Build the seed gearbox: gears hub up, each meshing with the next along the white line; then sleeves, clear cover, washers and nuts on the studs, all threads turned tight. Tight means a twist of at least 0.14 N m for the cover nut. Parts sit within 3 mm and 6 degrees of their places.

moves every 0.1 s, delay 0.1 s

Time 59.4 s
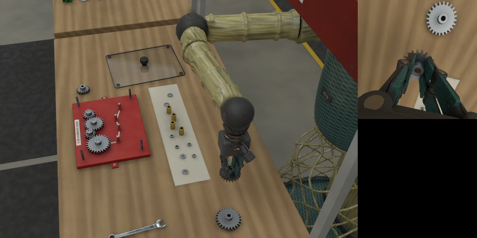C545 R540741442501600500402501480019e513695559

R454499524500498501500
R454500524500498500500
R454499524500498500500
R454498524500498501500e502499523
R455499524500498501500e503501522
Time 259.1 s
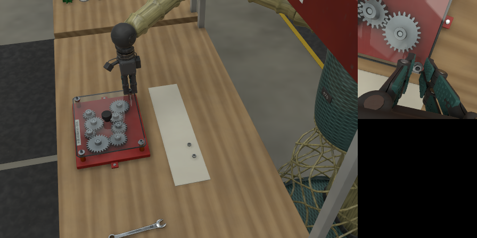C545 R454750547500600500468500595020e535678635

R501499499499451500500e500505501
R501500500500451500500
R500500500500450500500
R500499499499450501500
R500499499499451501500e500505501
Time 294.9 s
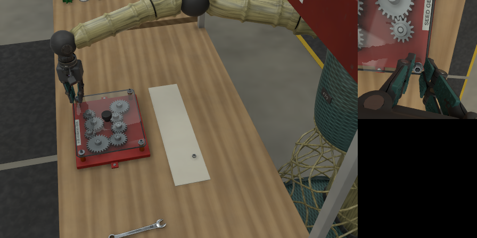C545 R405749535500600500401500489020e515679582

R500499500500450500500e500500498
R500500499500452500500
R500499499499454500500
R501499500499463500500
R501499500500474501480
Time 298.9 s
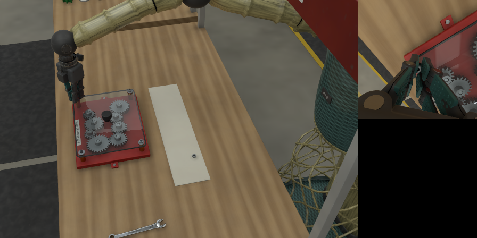C545 R405749536499600499578500437008e516667576

R501501499501516499512
hold
R500501500500497499500
R499502501500488499500
R499502500500479500500
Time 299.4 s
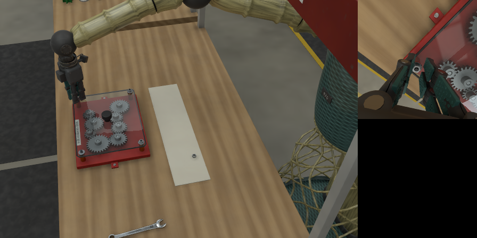C545 R405749535500600500565500424020e516667574

R500500499500467500500
R501498499499458500500
R501499500499452501500
R500500500499449501500
R500500500499448500500
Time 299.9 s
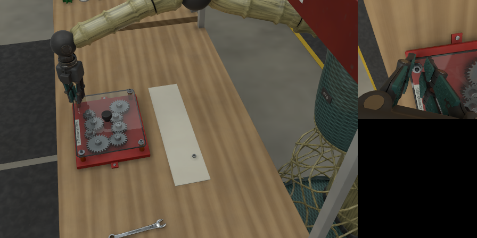C545 R405749536500600500598500479020e516669576

R500499499500448500500
R501499499500449501500
R501499499499449501500
R500500500499448500500
R499500500499448500500
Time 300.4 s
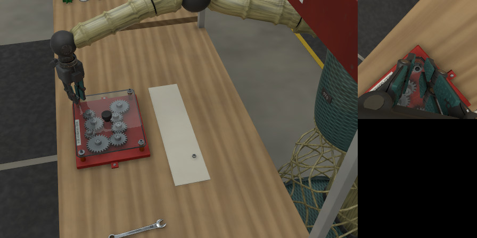C545 R405749535500600500564500577020e516672578

R500500500499448501500
R501499500500448501500
R501499500500448500500
R500500499499448500500
R500500499499448500500
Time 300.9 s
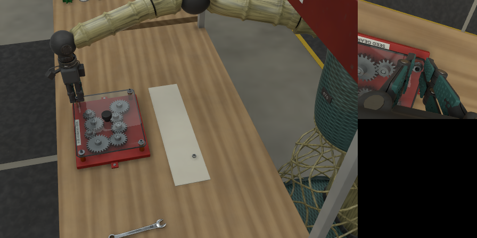C545 R405749536500600500470500595020e516675580

R501499500500448501500
R501499499500448501500
R500499499499448500500
R500500500499449500500
R500500500500449500500
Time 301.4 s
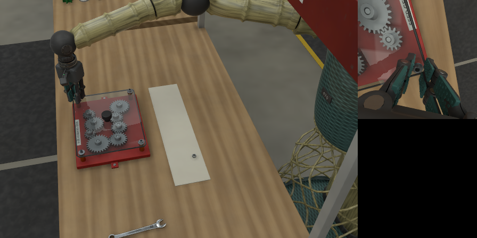C545 R405749535500600500404500527020e515678581

R500499500500448500500
R500499500499449501500
R501500500499450501500e500499504
R501499500500452500500
R500499499500455500500
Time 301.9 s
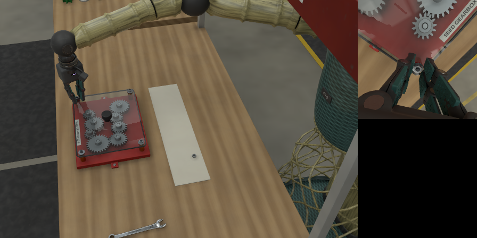C545 R405750536500600500423500436020e515679583

R500500498500464500500
R500500500500475500480
R501500500500486500500
hold
hold
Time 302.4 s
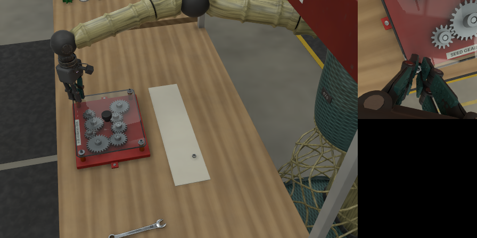C545 R405749536500600500464500407008e515680583

hold
R500500500500506500500
R500500500500512500500
R500501500500519500500
R500501500500527500500
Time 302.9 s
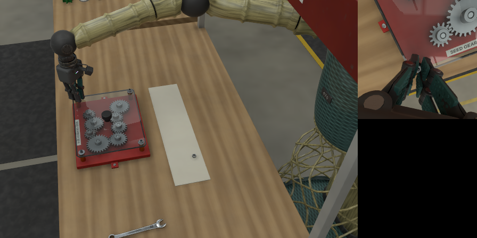C545 R405749536500600500452500412008e515680583

R500501500500536500500
R500501500501542499500
R500501500501546499500
R500501499501549500500
R500501500501550500500
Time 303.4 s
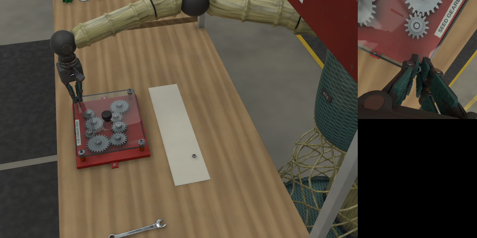C545 R405749536500600500409500460008e515679582

R500501500501550500500
R500501500501550499500
R500501500501550499500
R501501500501550499500
R501501500501550500500
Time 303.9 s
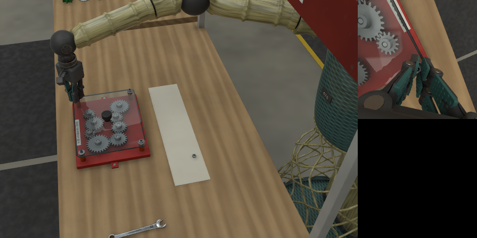C545 R405749536500600500414500552008e515677581

R501501500501550499500
R501501500501549499500
R501501499501549499500e500494494
R501501499501550499500
R501501499501550499500
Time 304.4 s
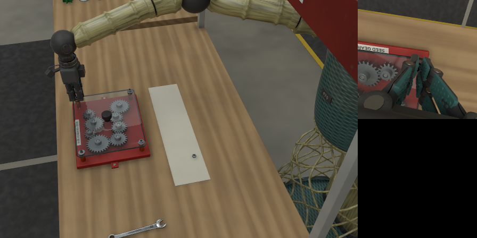C545 R405749536500600499492501600008e516675581

R501501500501550499500
R501501500501550498500
R501502500501549498500
R501502500501545499500
R501502500501540499500
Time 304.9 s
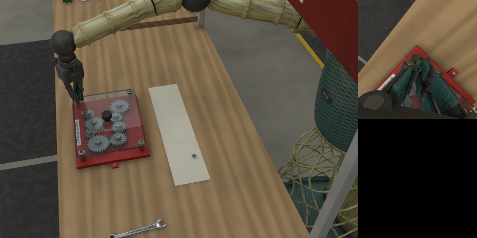C545 R405749536500600499582501558008e516672579

R501502500501533499500
R501502500501527499500
R501502500501521499500
R501502500500516499500
R501502499500510500500
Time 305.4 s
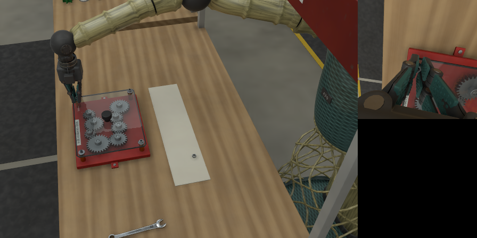C545 R405749536500600500600500509008e516671578

R501502500500505500500
R501502500500503499500
hold
R501502499500502500500
R501502500500502500500
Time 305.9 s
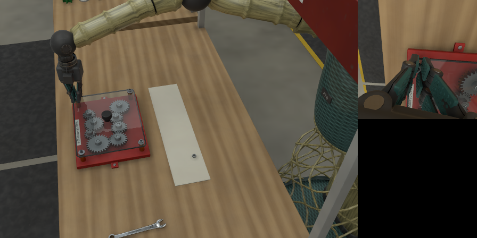C545 R405749536500600499600500501008e516671577

hold
hold
R500500499500500500500
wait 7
R500500500500500500512
hold
R501501500501501499500
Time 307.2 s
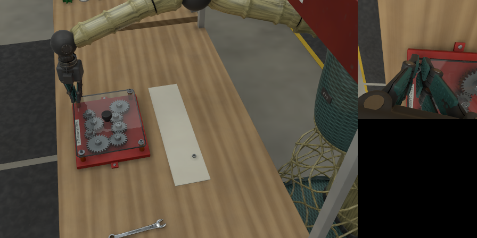C545 R405749536500600499600500500008e516671578

hold
hold
hold
R500500500
R500496500
R500491500
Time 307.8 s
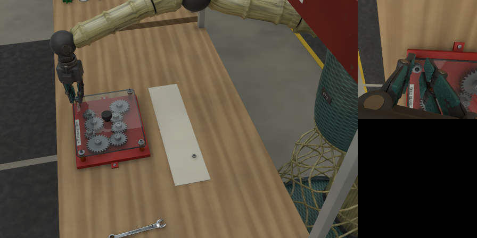C545 R405749536500600500600500499020e516671577

R501482499
R501478499
R500481499
R500489500
R500495500
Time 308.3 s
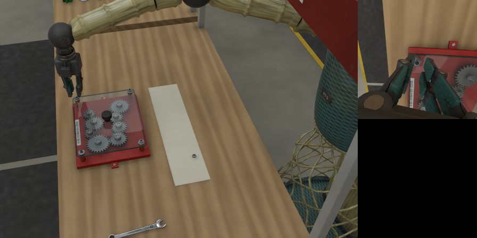C545 R405741536500600500600500499020e517667577

hold
hold
hold
hold
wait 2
Re498509505
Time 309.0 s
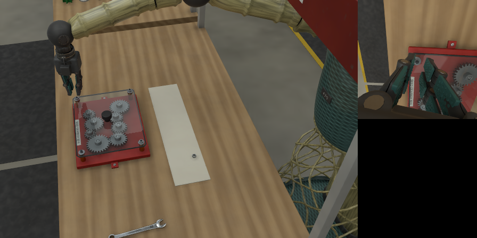C545 R405740536501600500600499499020e517667577

R500499499e498515509
Re498516509
Re499514508
Re499514507
Re499514506
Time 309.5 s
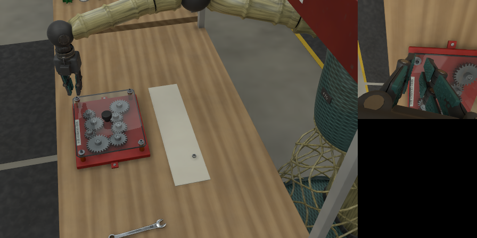C545 R405740536501600500600499499020e516673581

Re499517506
R500499500e499517505
Re499514503
Re499513502
hold
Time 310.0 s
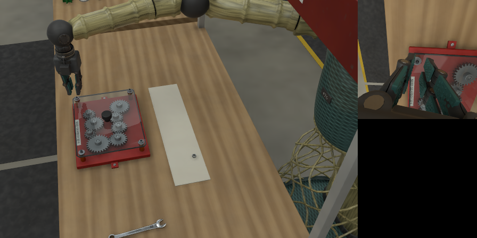C545 R405740536501600500600499499020e515681583

hold
hold
hold
R506499497500496500504
R513499493500492500500
R525499487500486501500
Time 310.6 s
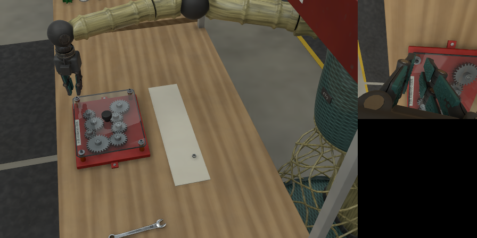C545 R406740535501600500600499502020e515683585

R536499481500479500500
R543499477500474500500
R546499474500472500500e507498526
R548499473499471499500e507501523
R548500473499471499500
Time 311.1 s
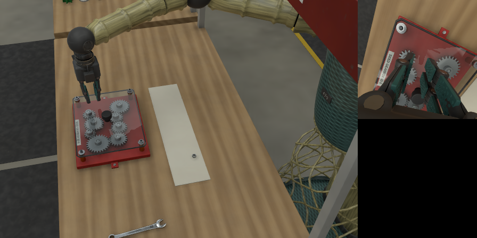C545 R425740525499600501591500540024e519680600

R548499474499471499500
R548499474500471499500
R548500474500471499500
R548500473500471499500
R547499473499471499500e500503502
